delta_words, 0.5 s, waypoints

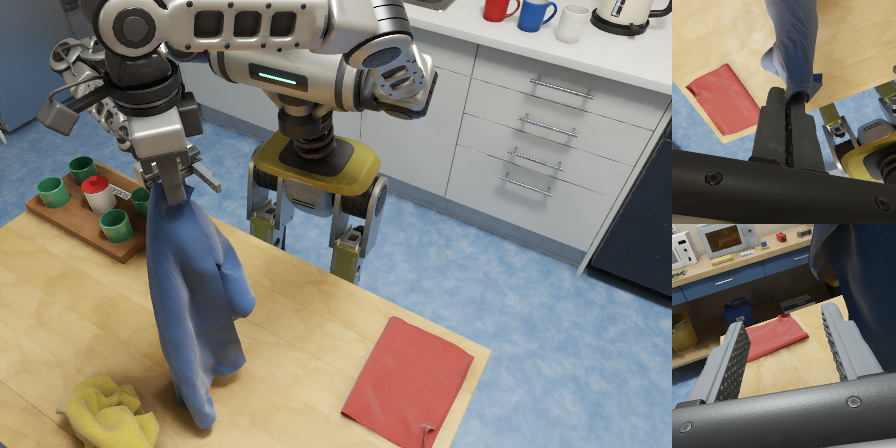R -232 617 659, 70 4 -71, -72 0 -70, 55. L -184 408 444, -1 100 0, -37 -1 93, 2. Base. Camera 1691, 1 72 69, 100 -1 0

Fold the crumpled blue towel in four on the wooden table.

R right 3 down 1 near 6 cw 1 close 11 L right 0 tipaway 0 close 2 B500500500
